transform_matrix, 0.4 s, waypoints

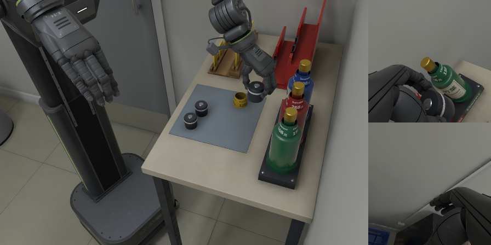R 564 -175 490, 0 0 -100, 100 0 0, 81, tips 13 -10 103, 18 89 104, 3 90 105, -11 90 102, -24 88 86. L 619 211 235, -1 0 -100, -99 -11 0, 34, tips 13 -14 104, 20 -60 105, 6 -61 105, -8 -35 48, -18 -34 43. Base. Camera 984 -358 823, -53 45 -72, 71 69 -9
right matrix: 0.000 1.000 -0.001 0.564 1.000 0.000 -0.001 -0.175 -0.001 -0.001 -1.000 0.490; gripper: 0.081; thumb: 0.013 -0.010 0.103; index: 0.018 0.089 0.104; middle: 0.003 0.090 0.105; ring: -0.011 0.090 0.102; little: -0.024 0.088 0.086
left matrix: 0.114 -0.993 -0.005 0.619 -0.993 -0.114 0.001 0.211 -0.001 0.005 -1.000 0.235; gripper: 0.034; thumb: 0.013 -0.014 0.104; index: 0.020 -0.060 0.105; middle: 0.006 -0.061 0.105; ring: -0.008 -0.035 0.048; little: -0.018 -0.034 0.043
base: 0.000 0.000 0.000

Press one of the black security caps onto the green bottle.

right matrix: 0.000 1.000 -0.003 0.564 1.000 0.000 0.001 -0.175 0.001 -0.003 -1.000 0.490
left matrix: 0.114 -0.994 0.000 0.711 -0.994 -0.114 0.005 0.204 -0.005 -0.001 -1.000 0.280; gripper: 0.019; thumb: 0.016 -0.055 0.088; index: 0.017 -0.040 0.098; middle: 0.005 -0.040 0.096; ring: -0.008 -0.036 0.047
